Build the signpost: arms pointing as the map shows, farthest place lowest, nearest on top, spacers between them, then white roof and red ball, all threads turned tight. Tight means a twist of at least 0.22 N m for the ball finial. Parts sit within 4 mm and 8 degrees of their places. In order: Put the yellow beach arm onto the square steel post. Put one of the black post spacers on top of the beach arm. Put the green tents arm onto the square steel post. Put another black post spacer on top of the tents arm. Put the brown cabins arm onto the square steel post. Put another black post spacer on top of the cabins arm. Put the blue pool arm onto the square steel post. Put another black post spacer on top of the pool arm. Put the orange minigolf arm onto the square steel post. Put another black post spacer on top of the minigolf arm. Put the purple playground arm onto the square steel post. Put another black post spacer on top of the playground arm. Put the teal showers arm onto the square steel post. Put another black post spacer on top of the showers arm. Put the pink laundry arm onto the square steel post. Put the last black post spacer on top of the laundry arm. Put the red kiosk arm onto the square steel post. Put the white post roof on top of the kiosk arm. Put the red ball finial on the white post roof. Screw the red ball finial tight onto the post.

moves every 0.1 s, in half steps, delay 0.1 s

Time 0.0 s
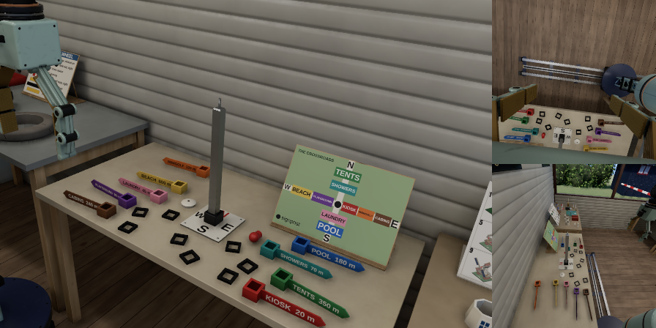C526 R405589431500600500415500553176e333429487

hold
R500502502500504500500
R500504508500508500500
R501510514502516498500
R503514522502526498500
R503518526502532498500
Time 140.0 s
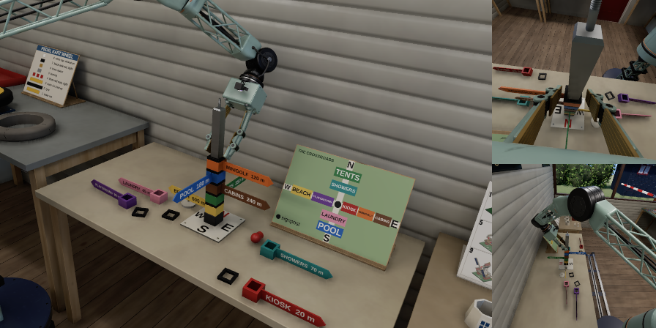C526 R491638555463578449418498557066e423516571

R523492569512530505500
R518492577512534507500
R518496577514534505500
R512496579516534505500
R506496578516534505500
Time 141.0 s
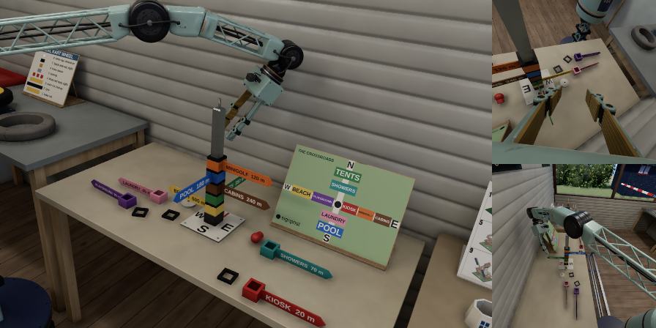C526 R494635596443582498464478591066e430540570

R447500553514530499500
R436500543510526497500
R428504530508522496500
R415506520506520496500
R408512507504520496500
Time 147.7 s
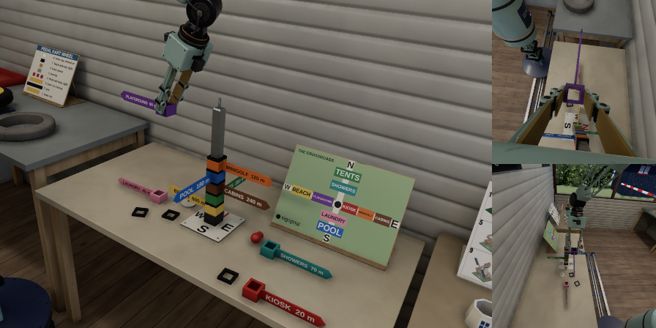C526 R449600560465591523555500583047e384453536

R569418485
R575424484500498502500
R583436480
R591448479
R595464477502500498500
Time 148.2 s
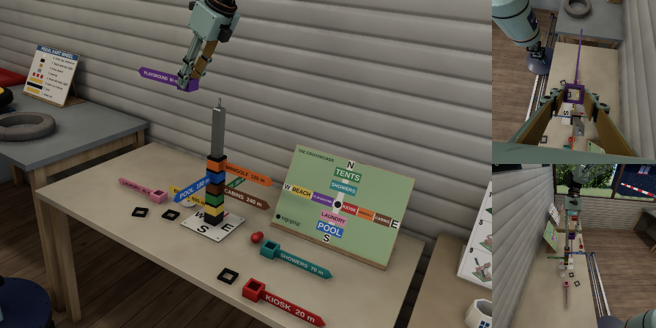C526 R469579555464591522554501584047e392460534

R595482477502498498500
R579510482
R561532487
R532536494
R514528499
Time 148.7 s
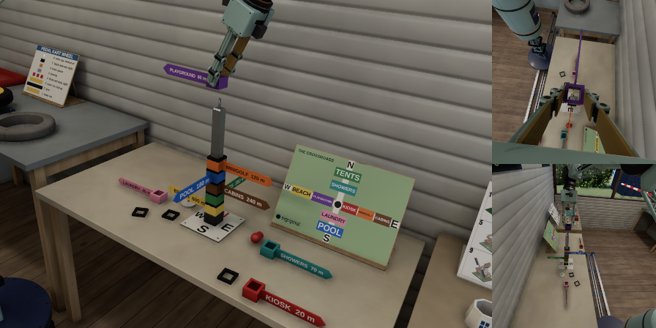C526 R489579549463590522553501585047e406477531

R502516502
hold
hold
hold
R502514500
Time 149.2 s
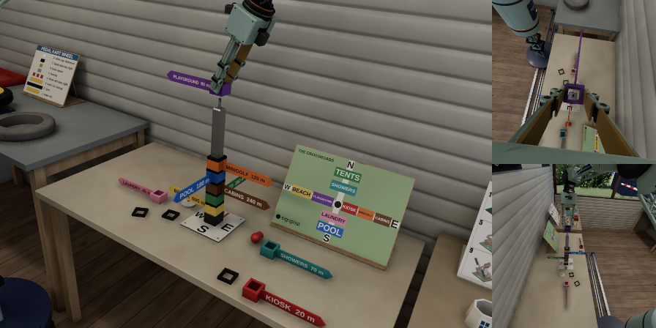C526 R490582549464591522553500585047e406476531

R502532498
R502548498
R500552500
R500546500
R500540500
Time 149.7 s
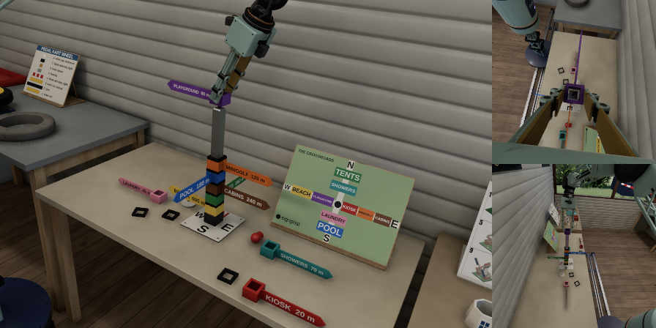C526 R490592549464590523553500585047e409480531

R500546498
R500564500
R500582500
R502594500
R500598500
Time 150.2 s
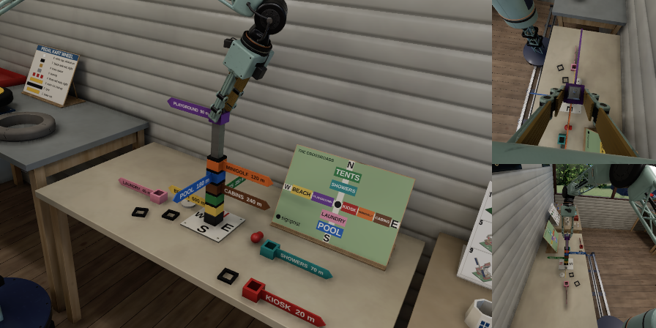C526 R490610549464590523553500585047e413488531

R500596500
R500582500
R502568500
R500544500
R500526500
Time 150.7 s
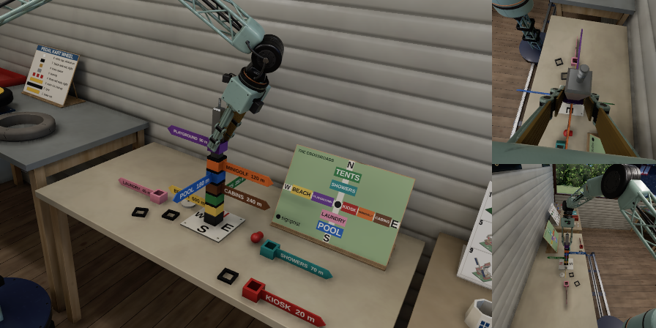C526 R490633549463590523553501585047e419498531

hold
hold
R500502500500500500519
hold
hold
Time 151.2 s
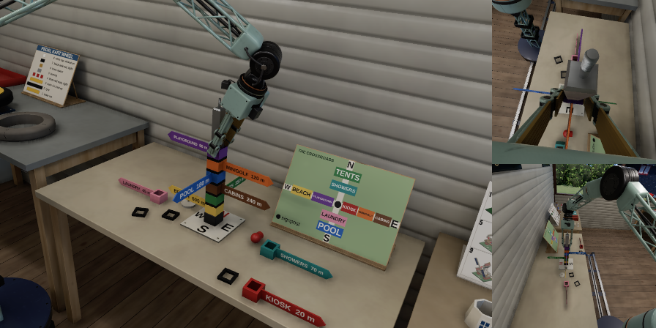C526 R490635549464591523553500585047e419498531

hold
hold
hold
R500498500
R506486496500502500500
R515470489500506502500
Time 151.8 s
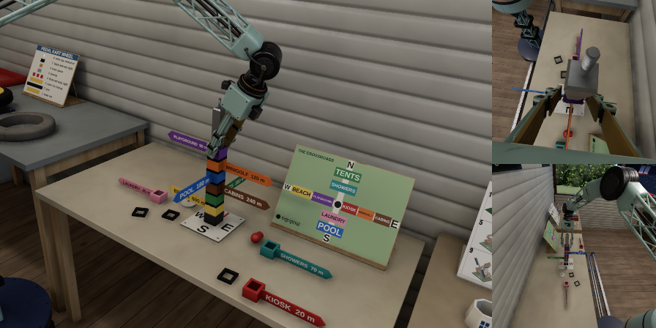C526 R490635549464591523553500585066e419497531

R529452473502516504500
R544446460504524506500
R547460444506530508500
R539484438507534510500
R519506437509538510500
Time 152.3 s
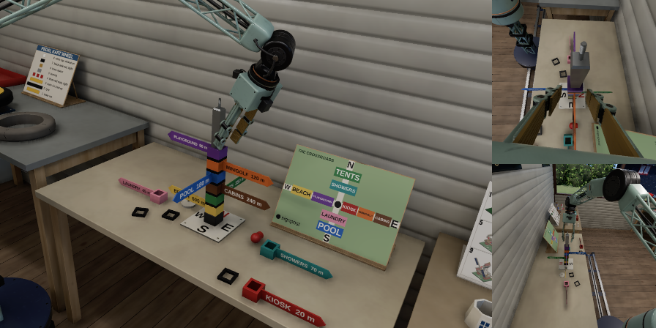C526 R500624539465589531569502573066e422503519

R495518442510538508500
R462524452510538508500
R434522463508538506500
R409520475508536504500
R399518487506532502500
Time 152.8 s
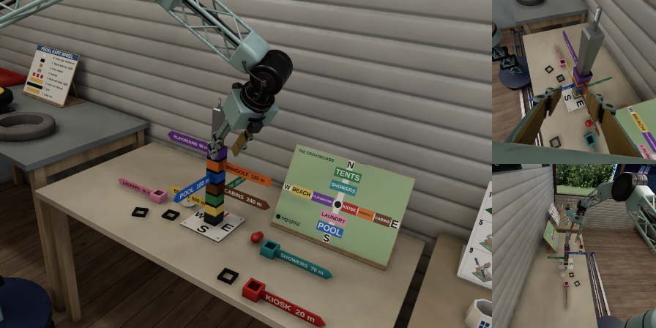C526 R491629527472583549590504544066e415494503

R398526499504530502500
R395532509504530502500
R401544515502532502500
R409556523502532502500
R422570534502532500500
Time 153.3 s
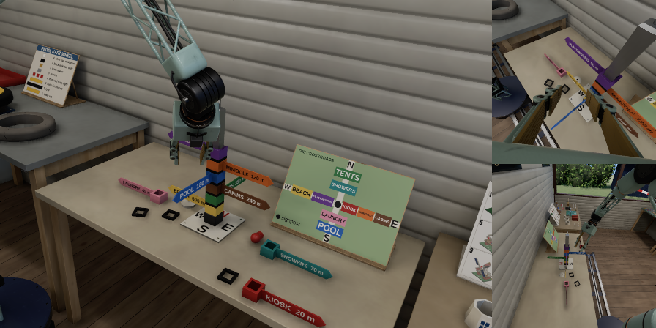C526 R464639528490579560599502514066e402478497

R436580537502532500500
R450588540502532500500
R460594542502530500500
R470596543502528500500
R478598541500526500500
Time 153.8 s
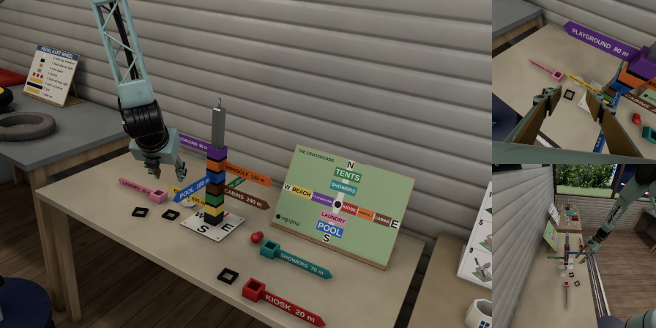C526 R449662539510577563599501484066e407486496

R486598539500524498500
R492598540500522498500
R496592536498518498500
R502578530498512498500
R505554520500508498500
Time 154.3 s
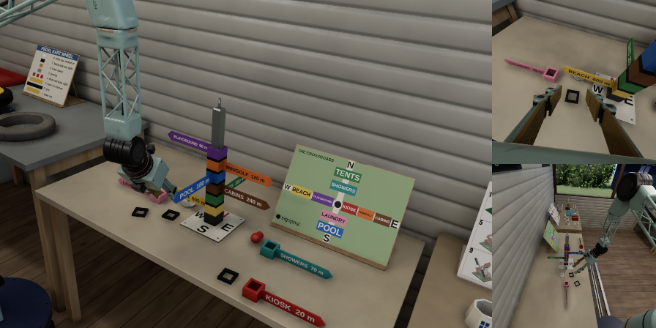C526 R446688549522577560593500465066e421507501

R505534512
R502514504
hold
R502500500
hold
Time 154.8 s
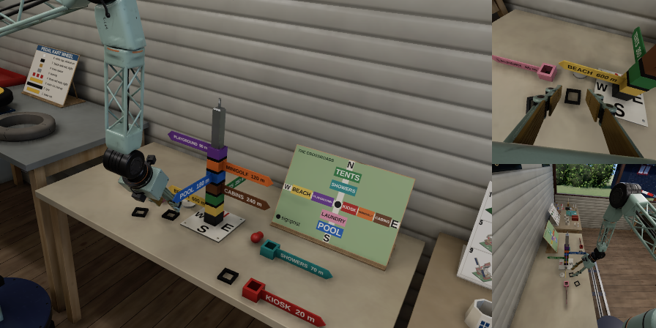C526 R447694551524576560593500462066e423512502

hold
hold
R502510504
R502522508
R503534512
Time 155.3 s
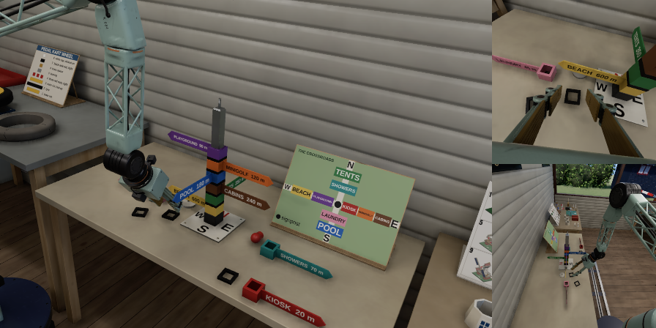C526 R447696552524576560593500462066e424514502

R505538514
R505532512
R502522506
R502510502
hold
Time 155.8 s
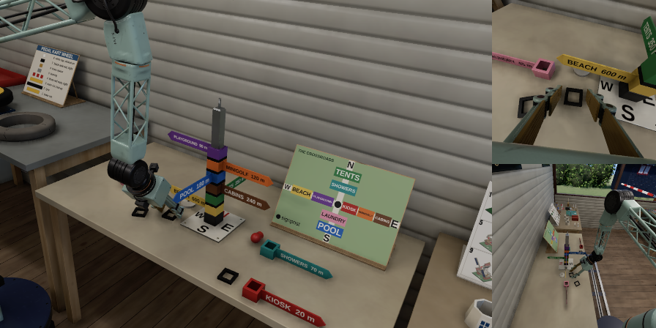C526 R448704555524576560593500462066e427521504

hold
R500498498498500500468
hold
hold
hold
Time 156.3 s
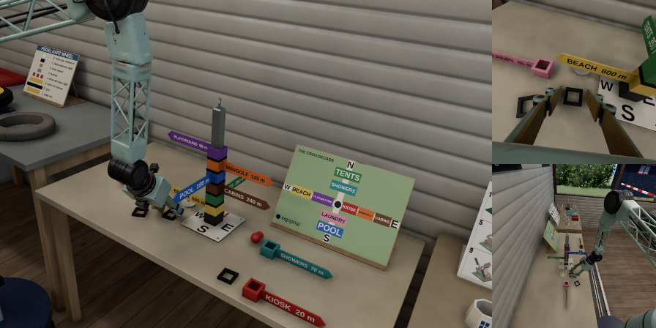C526 R448704555524577559593500462063e427521505

hold
hold
hold
hold
R500486500
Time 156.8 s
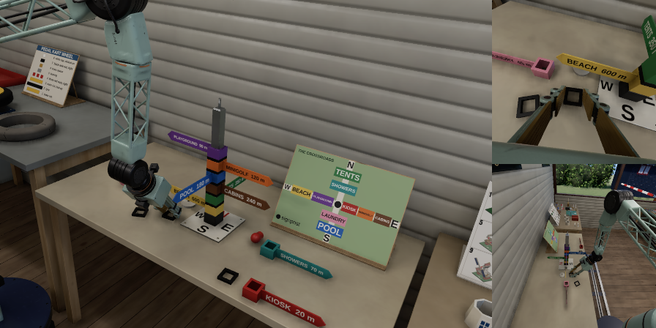C526 R448704555524577559593500462046e427520505

R498470498
R498442494500502500500
R500420492
R505402490502500502500
R506396492502500502500
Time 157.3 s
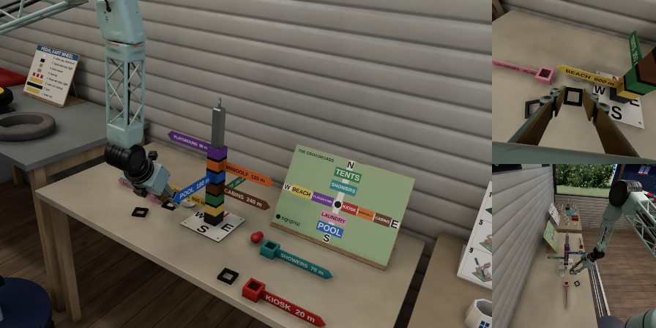C526 R449686553526577559592499461046e420504505

R508396492502502500500
R508396494502502500500
R510396497502502500500
R512394497502502500500
R514394497502502500500
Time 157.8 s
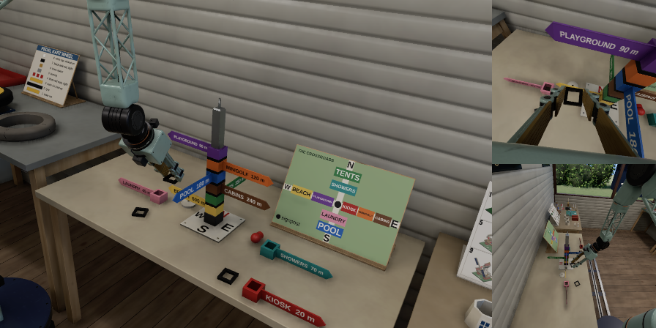C526 R451658551528577558591499458046e404477507

R512396497504502500500
R512398497504502500500
R512398495502502500500
R514396497502502500500
R514396497502502500500
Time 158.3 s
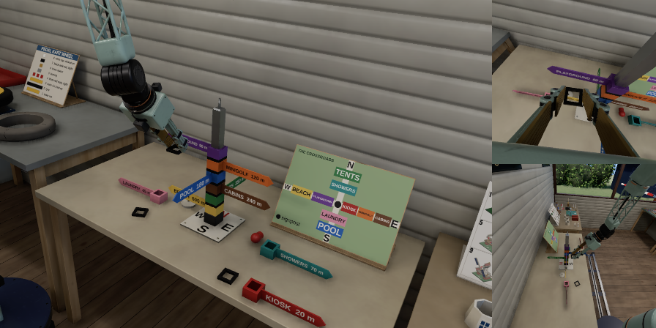C526 R455629550530576558589500455046e385456510

R516396497502502500500
R518396497502502500500
R518396497502502500500
R524398497502502498500
R530400498500502498500
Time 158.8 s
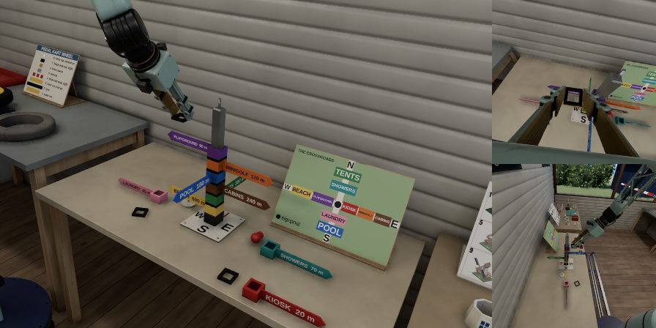C526 R459601549531576557588500453046e366440514

R540404498500504500500
R552412499502504500500
R566422499502504498500
R582446500502506498500
R588470500500506498500
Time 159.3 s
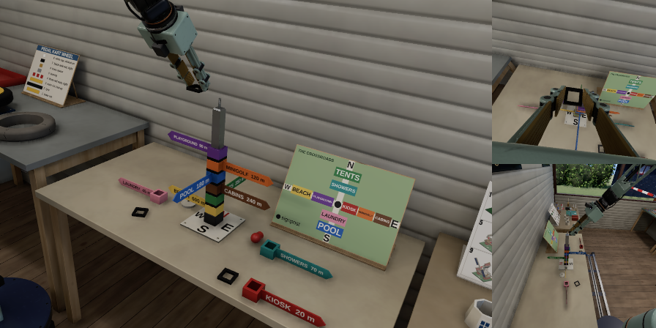C526 R474579549532577555586501450046e360436517

R580502500500506498500
R560524501
R534530502
R514524501
R502514500
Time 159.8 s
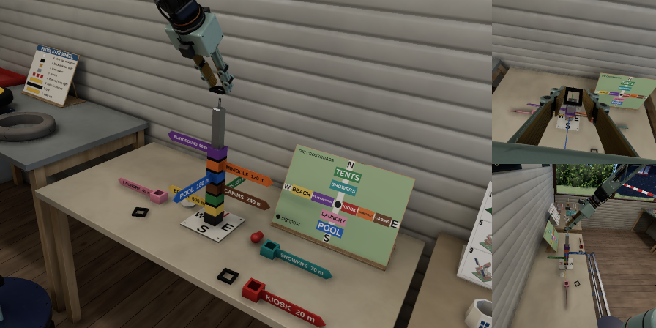C526 R488582549533577555585500448046e370442517

hold
R498502500500502500500
hold
hold
R502514500
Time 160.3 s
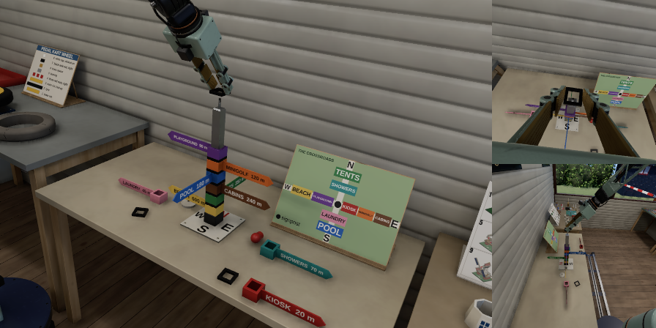C526 R488583549535576554585500447046e369442517

R502528500
R502544500
R500552500
R500548500
R500540500
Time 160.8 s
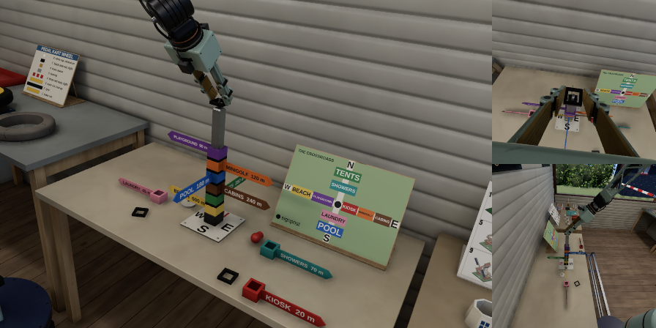C526 R488594549534576555585500447046e376447516

R498534498498500500500
R500544500
R502564502
R500578500
R500588500
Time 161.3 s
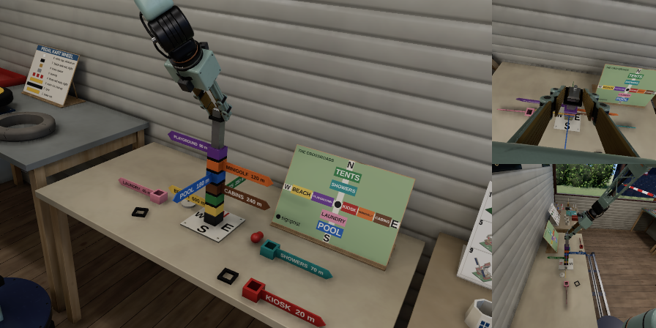C526 R488608549534577555585500447046e384454514

R500586500
R500574500
R500560500
R500540500
R500524500
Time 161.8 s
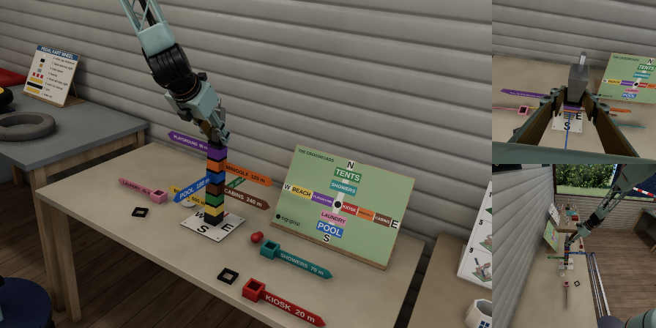C526 R488627549535576554585500447046e394464513

R500510500
hold
R500504500
hold
R500504500498500502519
hold
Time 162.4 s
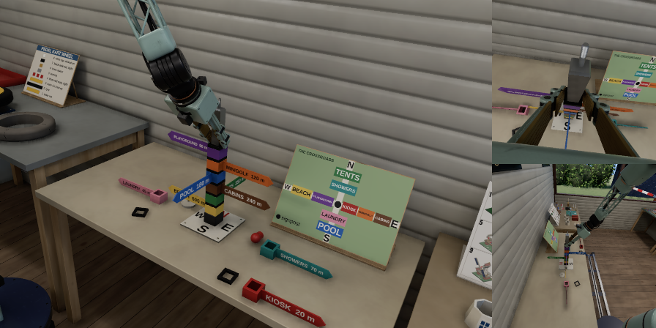C526 R488628549534576555585500447047e395465513

hold
R498500500500500500500
R498496498
R495490490
R491482478
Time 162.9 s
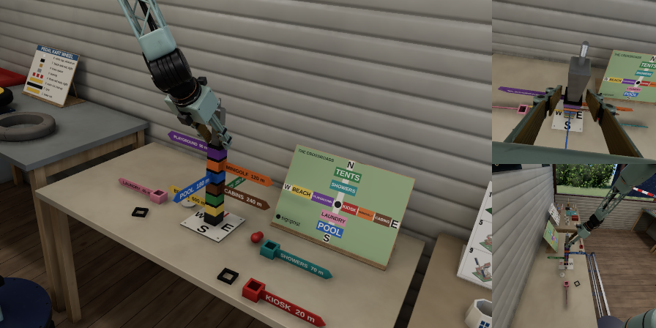C526 R488628548534577554585500447066e394464512

R486482453498500504500
R489492431496498508500
R500518416493496512500
R515544411491496514500
R532562420489498513500
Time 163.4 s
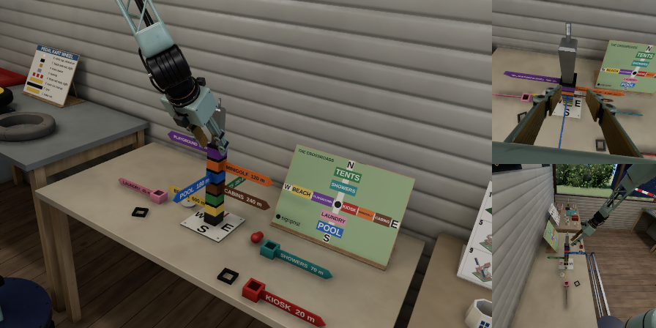C526 R487629530527581552586504448066e394467503

R546570430487498511500
R559574445488500507500
R566576455488500505500
R570576462490502503500
R576578466490502499500
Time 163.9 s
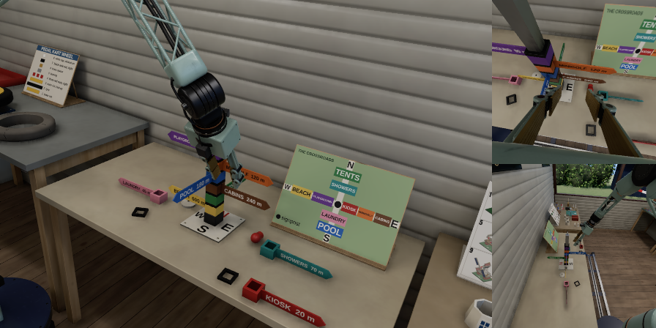C526 R502648515519587545586508450066e409488497

R576578468490502497500
R574576470490502495500
R574578472492504494500
R572582472492504494500
R569584475492504494500
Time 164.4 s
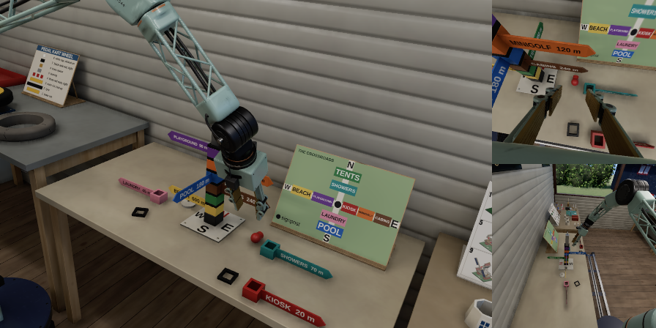C526 R521669506518590539586505449066e422513494

R565586481494502492500
R551578489494502492500
R534568496496504492500
R520548503
R512530503
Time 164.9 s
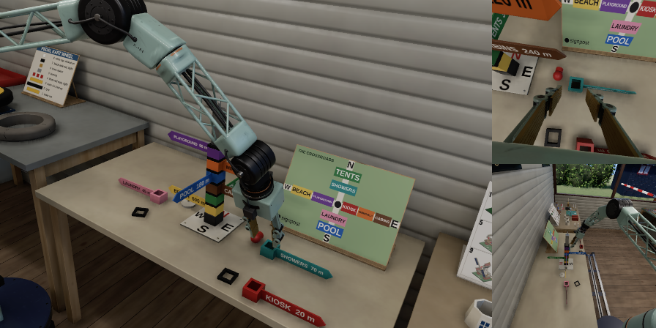C526 R532688502520591537586502449066e429534493

R506514504
hold
hold
hold
R502514502
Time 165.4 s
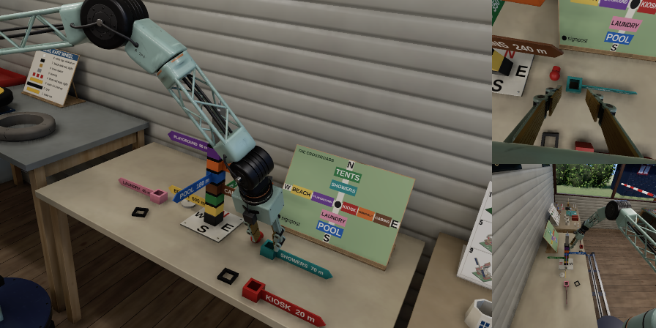C526 R533690503522591536585500448066e429535494

R502530506
R503546510
R505550510
R506544508
R504528504
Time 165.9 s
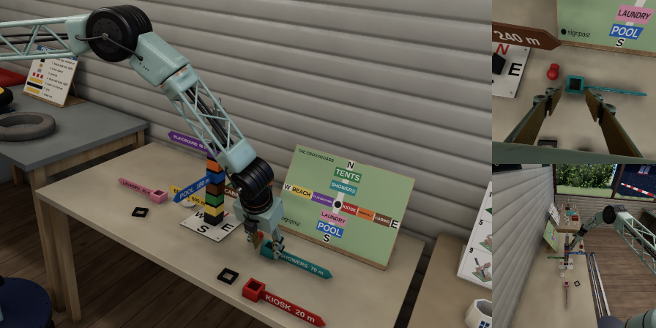C526 R534701505521591536586501448066e431544495

R502512502
hold
R500500500
R500500498500500500468
hold
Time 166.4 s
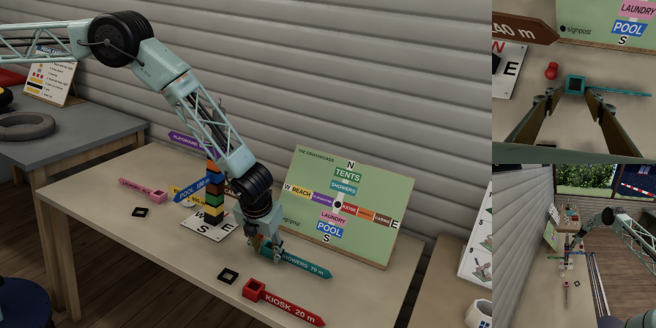C526 R534702505522591536585500448066e432545495

R500500500
hold
hold
hold
hold
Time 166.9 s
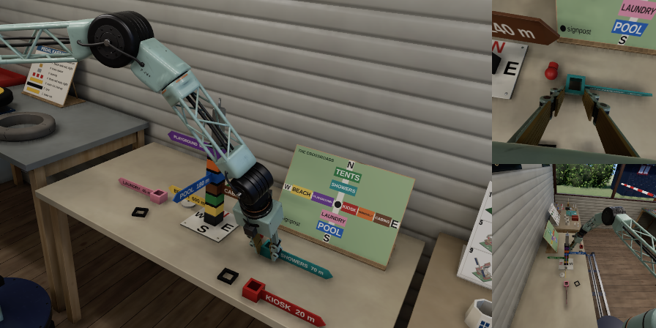C526 R534702505522591536585500448047e432545495

hold
R498486498498496500500
R496468496500492500500
R488438493500486500500
R479416489502478500500
R469400486502474502500
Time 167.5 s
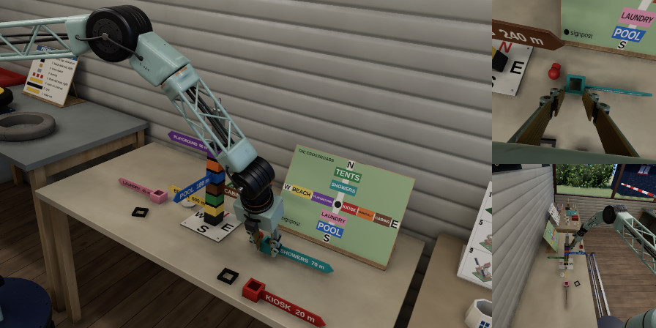C526 R533694504520591537589499455047e429537493

R465398486502470502500
R462398490504468502500
R458398492504468504500
R456398492504468504500
R458398494502466504500
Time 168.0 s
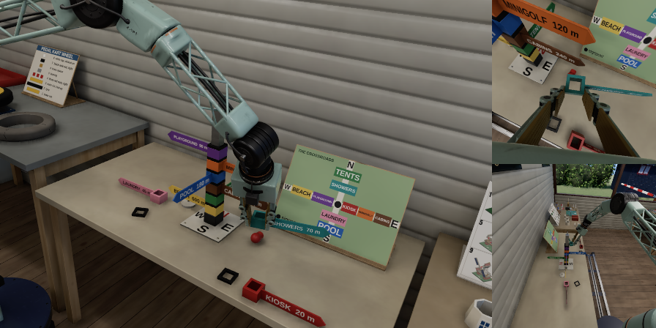C526 R523666501508590542598500481047e423518491

R460398498502466504500
R462398504504468504500
R464396508504472504500
R467396512502472504500
R471396519502474504500
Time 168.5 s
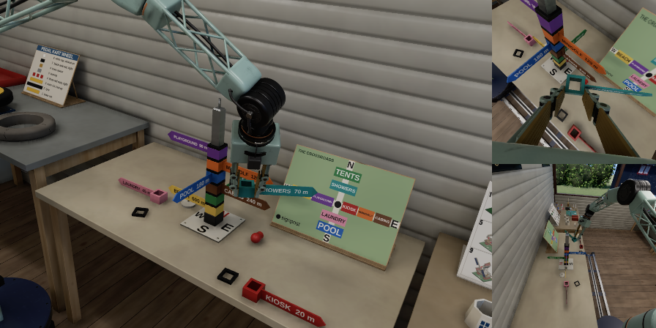C526 R512639501495590543600501509047e417503493

R475396525502474504500
R478396531502476504500
R482398537502478504500
R484402545502478502500
R485402549504476502500
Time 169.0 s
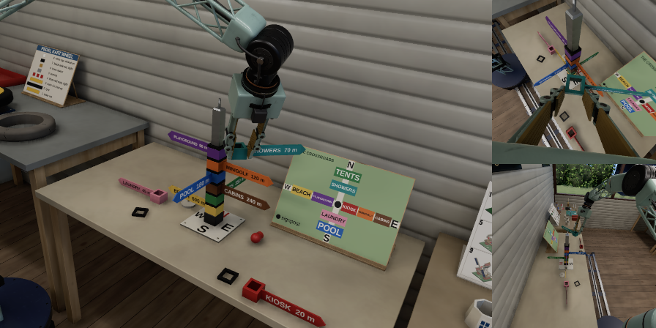C526 R506612509485590540595502530047e412490501

R485406557504474502500
R487412563502472502500
R484416569502470500500
R482424571502468500500
R478436571502464500500
